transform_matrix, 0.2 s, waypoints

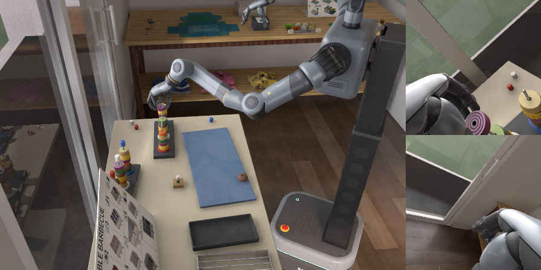R 542 -270 393, 0 0 -100, 100 0 0, 96, tips 17 -13 122, 29 106 123, 6 107 125, -18 107 121. L 732 339 193, 0 0 -100, -90 -44 0, 34, tips 16 -21 123, 26 -72 124, 6 -71 125, -13 -42 57. Base. Camera -119 1554 1121, 38 -71 -60, -89 -46 -1
right matrix: 0.000 1.000 -0.001 0.542 1.000 0.000 0.000 -0.270 0.000 -0.001 -1.000 0.393; gripper: 0.096; thumb: 0.017 -0.013 0.122; index: 0.029 0.106 0.123; middle: 0.006 0.107 0.125; ring: -0.018 0.107 0.121
left matrix: 0.444 -0.896 -0.002 0.732 -0.896 -0.444 0.000 0.339 -0.001 0.001 -1.000 0.193; gripper: 0.034; thumb: 0.016 -0.021 0.123; index: 0.026 -0.072 0.124; middle: 0.006 -0.071 0.125; ring: -0.013 -0.042 0.057
base: 0.000 0.000 0.000

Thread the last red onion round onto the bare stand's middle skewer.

left matrix: 0.444 -0.896 -0.001 0.732 -0.896 -0.444 0.000 0.337 0.000 0.001 -1.000 0.188; gripper: 0.020; thumb: 0.017 -0.027 0.123; index: 0.026 -0.069 0.124; middle: 0.006 -0.068 0.124
